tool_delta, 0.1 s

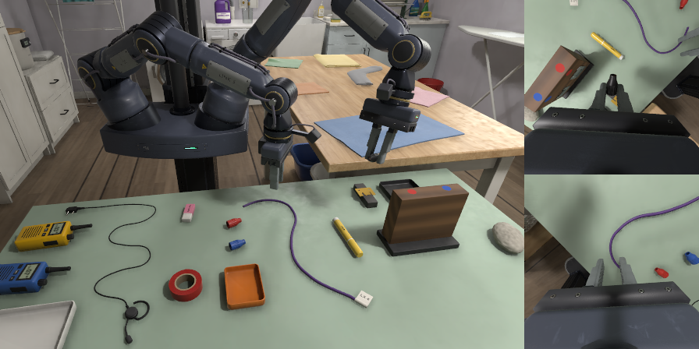R 39 457 706, 0 100 0, -34 0 -94, 28. L 259 359 657, -19 96 -20, -72 0 69, 18. Camera 1326, 0 53 85, 100 0 0

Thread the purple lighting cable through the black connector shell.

R503498513499501495500 L486491486502502496482
